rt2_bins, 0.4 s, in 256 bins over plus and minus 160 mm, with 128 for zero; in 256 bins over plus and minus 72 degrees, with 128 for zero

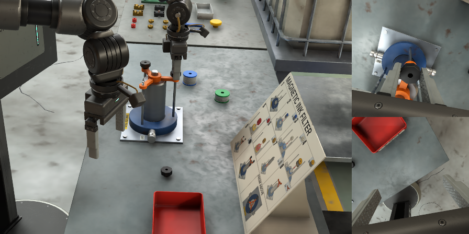R 563 -266 283, 0 0 -100, 0 -100 0, 110. L 513 260 196, 0 0 -100, 48 -88 0, 33. Base. Camera 1045 -1108 947, -30 79 -53, 92 39 5

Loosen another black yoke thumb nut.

0 128 128 128 128 128 128 0 128 128 128 128 128 148 252 128 128 128
